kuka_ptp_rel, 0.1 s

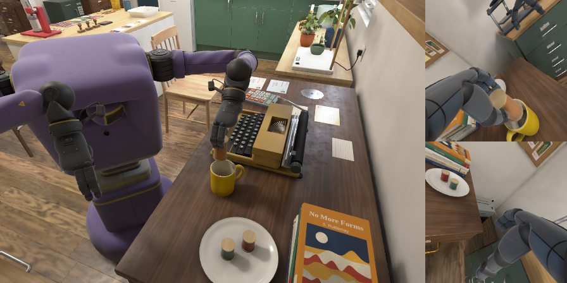R joints 111 21 -81 111 63 -98 86, 535 -35 942, 0 0 -100, 100 0 0, 83, tips 17 -11 104, 26 92 107, 7 92 107. L joints 100 78 -71 116 98 -60 -2, 527 314 942, 8 -9 -99, -76 64 -12, 37, tips 16 -12 106, 26 -65 106, 7 -64 106. Torso joints 184. Camera 1016 72 1372, -72 32 -62, 41 91 0

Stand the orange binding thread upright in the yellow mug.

L: PTP_REL {A1 -0.28, A2 -0.82, A3 -0.14, A4 -1.25, A5 -0.02, A6 -0.16, A7 -0.63}
L: GRIP(22.4)
